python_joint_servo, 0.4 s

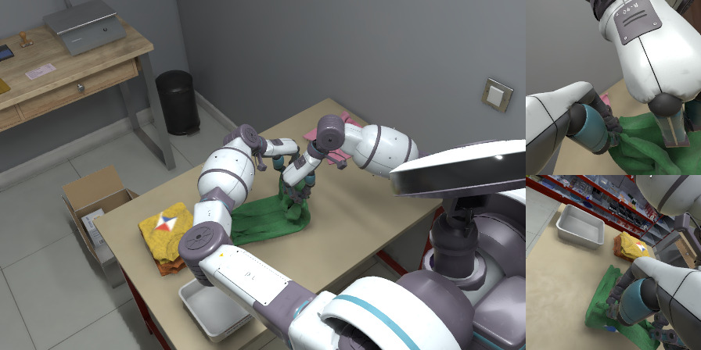R joints 48 42 -33 108 65 -81 -24, 636 -185 162, 0 -13 -99, 44 89 -11, 0, tips 21 50 153, 30 68 155, 6 63 154. L joints 84 7 -80 59 111 -56 -60, 746 -235 164, -2 -20 -98, 12 97 -20, 0, tips 19 -47 153, 32 -60 154, 6 -64 154. Torso joints 538. Base. Camera -141 536 1307, 57 -42 -70, -63 -77 -5
right.servo_j([0.830, 0.731, -0.580, 1.890, 1.132, -1.418, -0.421])
right.gripper.move(0.000)
right.move_thumb(0.021, 0.050, 0.153)
right.move_index(0.030, 0.068, 0.155)
right.move_middle(0.006, 0.063, 0.154)
left.servo_j([1.474, 0.130, -1.402, 1.038, 1.936, -0.971, -1.054])
left.gripper.move(0.000)
left.move_thumb(0.019, -0.047, 0.153)
left.move_index(0.032, -0.060, 0.154)
left.move_middle(0.006, -0.064, 0.154)
torso.move(0.538)
base.move(0.000, 0.000, 0.000)

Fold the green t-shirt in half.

right.servo_j([0.827, 0.733, -0.578, 1.892, 1.133, -1.414, -0.422])
right.move_thumb(0.024, 0.077, 0.141)
right.move_index(0.029, 0.051, 0.148)
right.move_middle(0.007, 0.055, 0.150)
left.servo_j([1.475, 0.126, -1.403, 1.031, 1.936, -0.973, -1.056])
left.move_thumb(0.024, -0.073, 0.142)
left.move_index(0.028, -0.043, 0.146)
left.move_middle(0.007, -0.056, 0.150)
